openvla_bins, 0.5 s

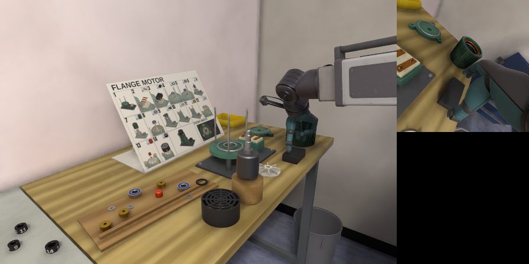R 315 33 829, 4 94 33, 63 -28 72, 92, tips 15 -6 122, 24 101 120, 6 101 123, -9 32 78, -19 32 70. Base. Camera 1194, -4 -94 -33

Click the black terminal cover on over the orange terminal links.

128 154 136 128 127 128 250 128 128 128 128 128 128 128 128 128 128 128 128 128 128 128 128 128 128
